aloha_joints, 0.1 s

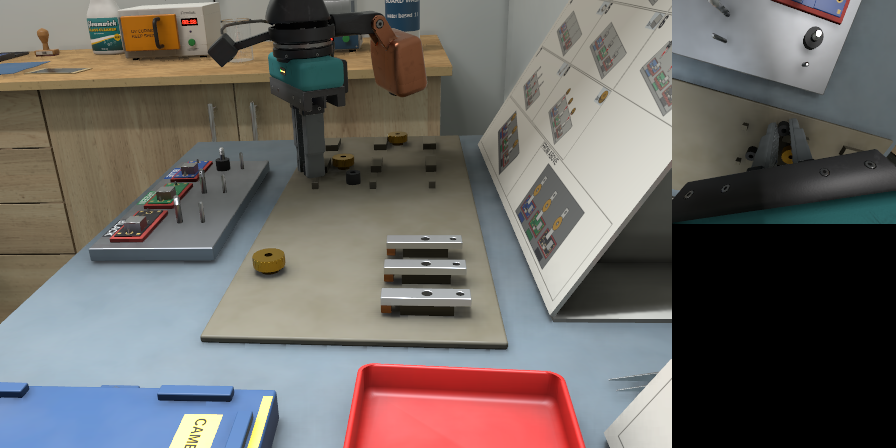R joints -5 18 88 0 74 -10, 828 65 19, 0 0 -100, -26 97 0, 16. Camera 769 -625 230, 11 92 -38, 99 -14 -5
[-0.083, 0.314, 1.531, 0.005, 1.292, -0.182, 0.15]

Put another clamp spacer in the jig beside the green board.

[-0.083, 0.314, 1.530, 0.005, 1.294, -0.182, 0.11]
